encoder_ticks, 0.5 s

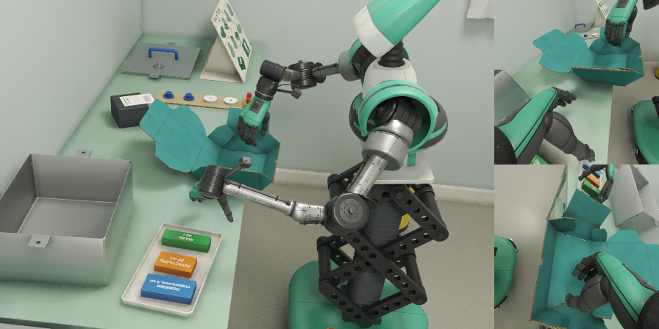R joints 63 31 -57 119 59 -97 13, 407 -32 924, -9 -30 -95, 53 79 -30, 37, tips 15 20 125, 21 73 125, 4 72 125, -12 73 121, -27 79 109. L joints 38 48 -12 81 92 -93 -37, 492 310 890, -30 -25 -92, -61 79 -2, 96, tips 15 12 123, 21 -106 124, 4 -107 125, -12 -107 121, -28 -104 102. Torso joints 236. Base. Camera 387 1567 1814, 3 -85 -53, -99 -8 7
2762,2399,1401,3397,2715,947,2194,37,15,20,125,21,73,125,4,72,125,-12,73,121,-27,79,109,2481,2591,1911,2965,3093,990,1628,96,15,12,123,21,-106,124,4,-107,125,-12,-107,121,-28,-104,102,236,0,0,2048

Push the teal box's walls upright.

2711,2390,1382,3514,2556,916,2485,30,15,23,125,21,70,125,4,70,125,-12,71,121,-27,73,109,2541,2541,1886,2882,3084,997,1834,96,15,13,122,21,-106,124,4,-106,125,-12,-107,122,-29,-105,102,236,0,0,2048
